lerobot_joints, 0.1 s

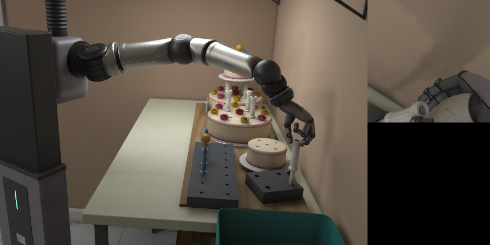R joints 116 57 -90 49 87 -51 -38, 172 -791 180, 0 0 -100, 25 -97 0, 16, tips 13 25 104, 20 54 105, 5 53 105, -8 34 49. Torso joints 774. Base. Camera -799 -1044 547, 80 51 -32, 54 -84 3
{"j1.pos": 116.0, "j2.pos": 57.0, "j3.pos": -89.8, "j4.pos": 49.5, "j5.pos": 86.7, "j6.pos": -51.5, "j7.pos": -37.9, "grip.pos": 20, "thumb_x.pos": 12.6, "thumb_y.pos": 25.0, "thumb_z.pos": 104.2, "index_x.pos": 19.7, "index_y.pos": 54.5, "index_z.pos": 105.1, "middle_x.pos": 4.7, "middle_y.pos": 53.4, "middle_z.pos": 105.2, "ring_x.pos": -8.4, "ring_y.pos": 33.7, "ring_z.pos": 49.0, "t1.pos": 774.2, "forward.pos": 0.0, "left.pos": 0.0, "turn_left.pos": 0.0}

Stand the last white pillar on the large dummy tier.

{"j1.pos": 121.0, "j2.pos": 50.5, "j3.pos": -94.3, "j4.pos": 56.0, "j5.pos": 87.2, "j6.pos": -55.6, "j7.pos": -43.2, "grip.pos": 1, "thumb_x.pos": 13.9, "thumb_y.pos": 39.3, "thumb_z.pos": 100.1, "index_x.pos": 18.7, "index_y.pos": 47.5, "index_z.pos": 103.1, "middle_x.pos": 4.7, "middle_y.pos": 46.4, "middle_z.pos": 102.1, "ring_x.pos": -8.4, "ring_y.pos": 34.1, "ring_z.pos": 48.4, "t1.pos": 774.4, "forward.pos": 0.0, "left.pos": 0.1, "turn_left.pos": 0.0}
